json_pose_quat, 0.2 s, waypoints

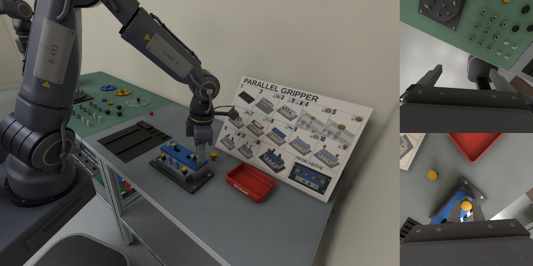R 302 -504 99, 0 0 -100, -89 -45 0, 25. L 434 296 230, 0 0 -100, 0 -100 0, 110. Base. Camera -172 -666 494, 80 28 -53, 35 -94 4
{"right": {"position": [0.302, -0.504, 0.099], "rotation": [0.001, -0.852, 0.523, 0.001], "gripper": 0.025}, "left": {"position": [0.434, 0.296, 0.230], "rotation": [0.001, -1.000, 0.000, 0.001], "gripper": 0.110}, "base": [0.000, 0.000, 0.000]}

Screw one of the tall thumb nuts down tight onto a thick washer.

{"right": {"position": [0.301, -0.503, 0.099], "rotation": [0.000, -0.697, 0.718, 0.003], "gripper": 0.000}, "left": {"rotation": [0.000, -1.000, 0.000, 0.001]}}
